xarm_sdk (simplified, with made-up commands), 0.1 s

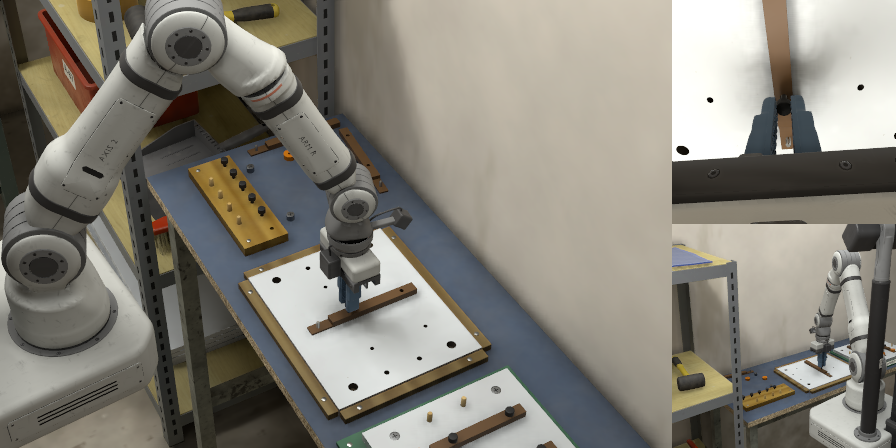R 463 -180 56, 0 0 -100, -8 -100 0, 12. Base. Camera -238 -1203 1344, 41 62 -67, 84 -55 0
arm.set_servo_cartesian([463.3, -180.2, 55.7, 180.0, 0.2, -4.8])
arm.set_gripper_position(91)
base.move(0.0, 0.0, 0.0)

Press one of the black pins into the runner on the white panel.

arm.set_servo_cartesian([463.8, -180.0, 52.9, 180.0, 0.3, -4.8])
arm.set_gripper_position(0)
base.move(0.1, 0.0, 0.0)
